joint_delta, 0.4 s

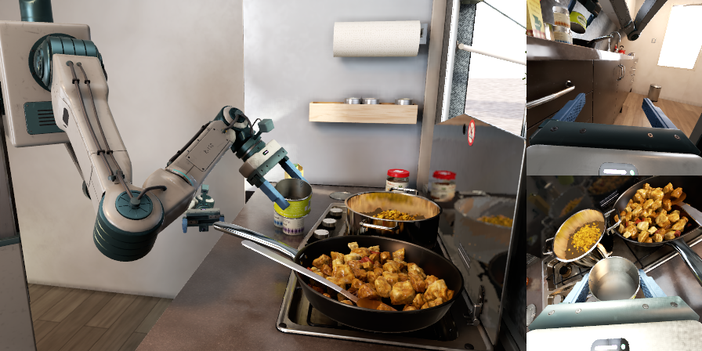R joints -5 54 132 11 -101 95, 458 -506 1050, 46 -56 -69, -88 -38 -28, 81. L joints 15 -11 58 73 -109 73, 444 -65 826, -43 -90 0, -90 43 1, 104. Torso joints 829. Camera -113 -1245 1336, 53 81 -26, 83 -55 0

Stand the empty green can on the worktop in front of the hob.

R478207504094405238491
